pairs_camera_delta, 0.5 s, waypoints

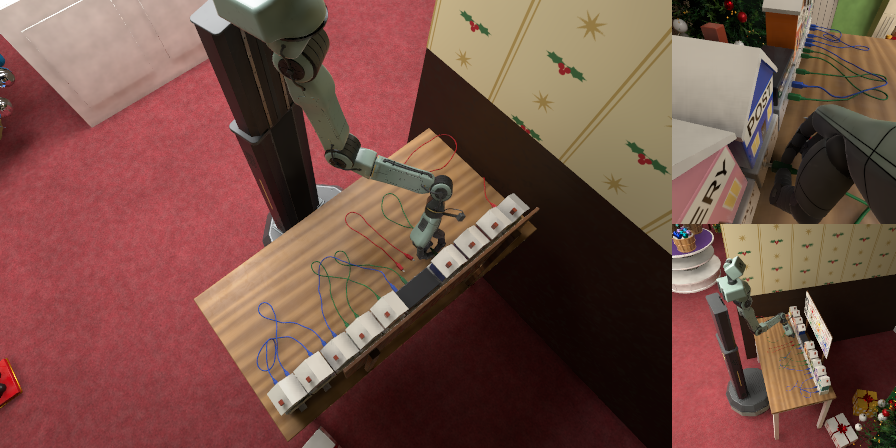R 351 103 1520, 44 59 67, -81 59 1, 1, tips 23 42 129, 24 69 131, 8 54 75, -13 52 67. Base. Camera 1485, -4 -38 -92

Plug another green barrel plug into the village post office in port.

position x=+4 y=+4 z=-3 rotation rx=-0.1 ry=+0.1 rz=-0.1 grip=-1 thumb thumb_x=+2 thumb_y=+13 thumb_z=-6 index index_x=+3 index_y=-12 index_z=-7 middle middle_x=+0 middle_y=+0 middle_z=+1 ring ring_x=+0 ring_y=-1 ring_z=+0 | base forward=+0 left=+0 turn_left=+0.1
